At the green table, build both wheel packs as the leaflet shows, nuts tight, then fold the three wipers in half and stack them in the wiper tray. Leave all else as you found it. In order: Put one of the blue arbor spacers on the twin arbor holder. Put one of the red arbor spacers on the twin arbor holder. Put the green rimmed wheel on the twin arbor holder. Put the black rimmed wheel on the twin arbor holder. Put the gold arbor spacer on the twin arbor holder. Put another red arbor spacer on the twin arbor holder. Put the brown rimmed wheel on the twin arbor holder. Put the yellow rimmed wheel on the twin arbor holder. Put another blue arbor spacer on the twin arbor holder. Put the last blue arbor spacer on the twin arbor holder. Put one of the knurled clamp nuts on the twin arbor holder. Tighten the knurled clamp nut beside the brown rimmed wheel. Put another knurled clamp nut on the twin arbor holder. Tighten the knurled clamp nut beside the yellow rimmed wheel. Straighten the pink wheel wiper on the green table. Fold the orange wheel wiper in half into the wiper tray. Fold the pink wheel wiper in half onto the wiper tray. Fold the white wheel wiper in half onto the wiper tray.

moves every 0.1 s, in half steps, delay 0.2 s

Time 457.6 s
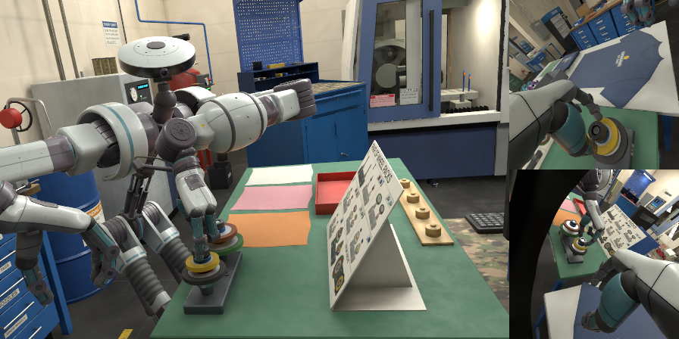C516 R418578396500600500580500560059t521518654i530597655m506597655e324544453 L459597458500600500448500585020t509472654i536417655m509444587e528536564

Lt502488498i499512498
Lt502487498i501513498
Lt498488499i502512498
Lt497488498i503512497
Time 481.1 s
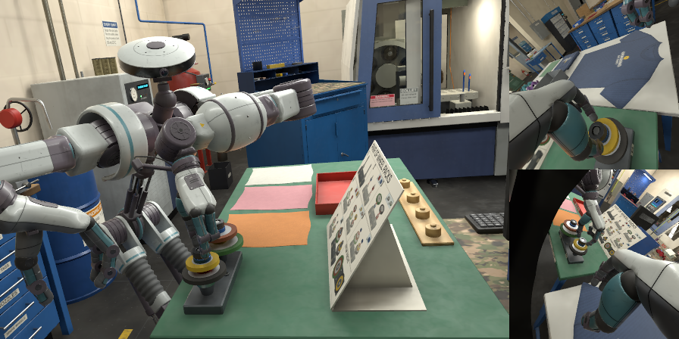C516 R418578396500600500580500560059t521518654i530597655m506597655e324544453 L459597458500600500448500585025t519475654i526414655m509444587e528536564

Lt506498500i494499500m500501504
Lt503502499i497497499
L500502500t502503499i498497500
Li499497500
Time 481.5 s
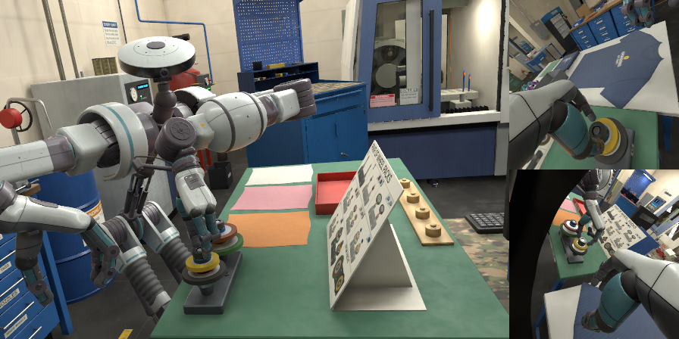C516 R418578396500600500580500560059t521518654i530597655m506597655e324544453 L459597458500600500448500585023t520473654i523412655m509446592e528536564

Lt500501500
L500502500
hold
L500502500
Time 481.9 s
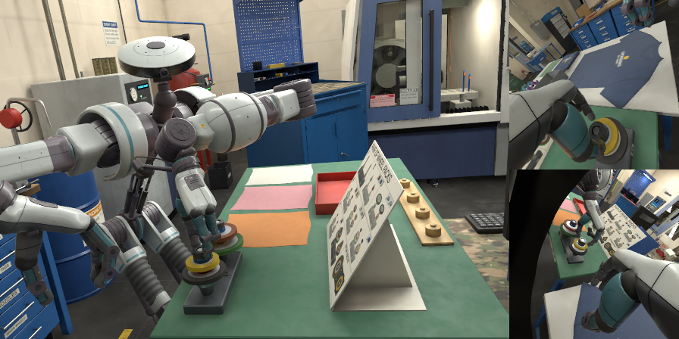C516 R418578395500600500580500560059t521518654i530597655m506597655e324544453 L459597458500600500448500585028t522476653i522409655m509446593e528536564

hold
L500502500
L500502500
L500502500
L500502500
hold
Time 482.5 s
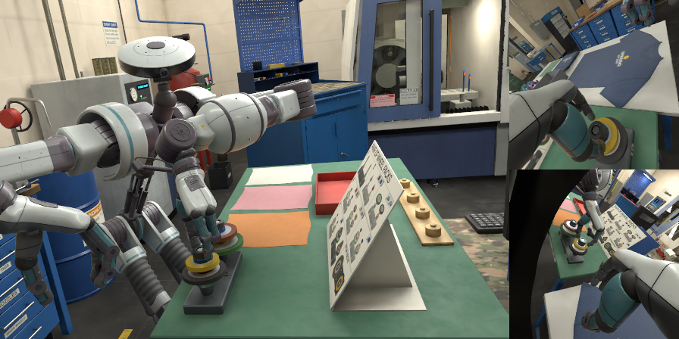C516 R418578396500600500580500560059t521518654i530597655m506597655e324544453 L459597458500600500448500585028t522475653i522409655m509446593e528537564

L500502500
hold
L500502500
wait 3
L500498500
L500496500
L500496500
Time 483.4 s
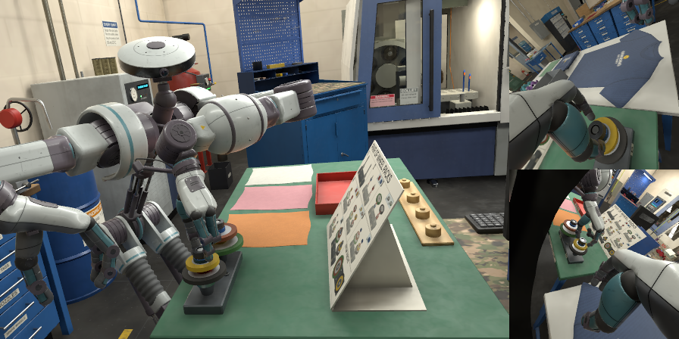C516 R418578396500600500580500560059t521518654i530597655m506597655e324544453 L459598458500600500448500585028t522475653i522409655m509446593e528537564

L500496500
L500496500
L500496500
hold
